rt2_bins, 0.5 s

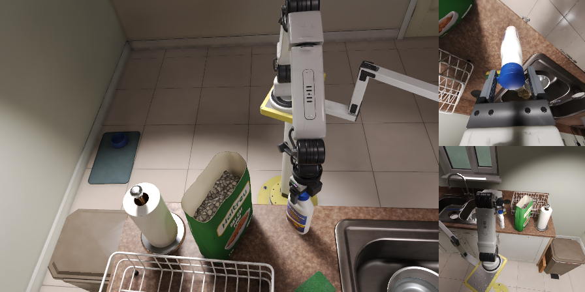R 498 186 1110, 0 0 -100, -90 44 0, 52. Camera 933 274 1907, -48 -36 -80, -47 87 -11

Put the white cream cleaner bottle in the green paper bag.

0 128 128 128 129 127 128 132
